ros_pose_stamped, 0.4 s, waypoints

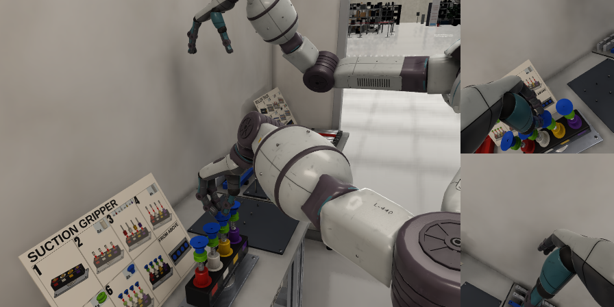R 838 -54 581, 0 0 -100, 100 0 0, 119, tips 21 -14 152, 30 130 154, 6 130 155. L 627 337 219, 3 0 -100, -100 0 -3, 4, tips 22 -46 153, 34 -70 155, 9 -71 154. Base. Camera 261 1032 670, 40 -84 -36, -91 -42 -4
right_pose: {position: {x: 0.8383, y: -0.0535, z: 0.5806}, orientation: {x: 0.707, y: 0.707, z: -0.001, w: 0.001}}
right_gripper: {position: 0.1190}
right_thumb: {thumb_x: 0.0213, thumb_y: -0.0136, thumb_z: 0.1519}
right_index: {index_x: 0.0299, index_y: 0.1296, index_z: 0.1536}
right_middle: {middle_x: 0.0057, middle_y: 0.1302, middle_z: 0.1545}
left_pose: {position: {x: 0.6268, y: 0.3373, z: 0.2187}, orientation: {x: -0.706, y: 0.708, z: -0.009, w: 0.011}}
left_gripper: {position: 0.0039}
left_thumb: {thumb_x: 0.0217, thumb_y: -0.0461, thumb_z: 0.1533}
left_index: {index_x: 0.0335, index_y: -0.0701, index_z: 0.1547}
left_middle: {middle_x: 0.0088, middle_y: -0.0707, middle_z: 0.1543}
base: {forward: 0.0000, left: 0.0000, turn_left: 0.000}

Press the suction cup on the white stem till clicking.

right_pose: {position: {x: 0.8360, y: -0.0533, z: 0.5822}, orientation: {x: 0.707, y: 0.707, z: 0.000, w: 0.000}}
left_pose: {position: {x: 0.6259, y: 0.3887, z: 0.2235}, orientation: {x: -0.704, y: 0.710, z: -0.012, w: 0.010}}
left_gripper: {position: 0.0038}
left_thumb: {thumb_x: 0.0219, thumb_y: -0.0459, thumb_z: 0.1534}
left_index: {index_x: 0.0342, index_y: -0.0709, index_z: 0.1553}
left_middle: {middle_x: 0.0090, middle_y: -0.0702, middle_z: 0.1548}
base: {forward: -0.0001, left: -0.0002, turn_left: -0.001}
